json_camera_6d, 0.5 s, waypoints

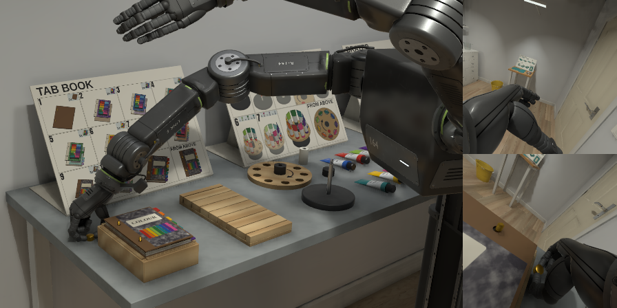R -295 179 1336, -4 94 34, -86 15 -50, 5, tips 15 26 90, 15 50 92, 5 36 62, -8 34 55, -18 33 50. L -141 -206 977, -81 35 47, 38 -31 87, 81, tips 13 10 103, 18 -89 104, 3 -90 105, -11 -90 102, -24 -88 86. Base. Camera 643, 4 -94 -35
{"right": {"position": [-0.295, 0.179, 1.336], "rotation": [0.516, 0.311, -0.798, -0.856, 0.148, -0.496], "gripper": 0.005, "thumb": [0.015, 0.026, 0.090], "index": [0.015, 0.050, 0.092], "middle": [0.005, 0.036, 0.062], "ring": [-0.008, 0.034, 0.055], "little": [-0.018, 0.033, 0.050]}, "left": {"position": [-0.141, -0.206, 0.977], "rotation": [-0.453, -0.884, -0.116, 0.377, -0.308, 0.874], "gripper": 0.081, "thumb": [0.013, 0.010, 0.103], "index": [0.018, -0.089, 0.104], "middle": [0.003, -0.090, 0.105], "ring": [-0.011, -0.090, 0.102], "little": [-0.024, -0.088, 0.086]}, "base": [0.000, 0.000, 0.000]}

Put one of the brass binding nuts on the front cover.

{"right": {"position": [-0.295, 0.153, 1.326], "rotation": [0.516, 0.311, -0.798, -0.856, 0.148, -0.496], "gripper": 0.000, "thumb": [0.017, 0.046, 0.078], "index": [0.020, 0.030, 0.078], "middle": [0.005, 0.036, 0.056], "ring": [-0.008, 0.034, 0.051], "little": [-0.017, 0.033, 0.047]}, "left": {"position": [-0.141, -0.206, 0.977], "rotation": [-0.452, -0.884, -0.116, 0.377, -0.307, 0.874], "gripper": 0.081, "thumb": [0.013, 0.010, 0.103], "index": [0.018, -0.089, 0.104], "middle": [0.003, -0.090, 0.105], "ring": [-0.011, -0.090, 0.102], "little": [-0.024, -0.088, 0.086]}, "base": [0.000, 0.000, 0.000]}
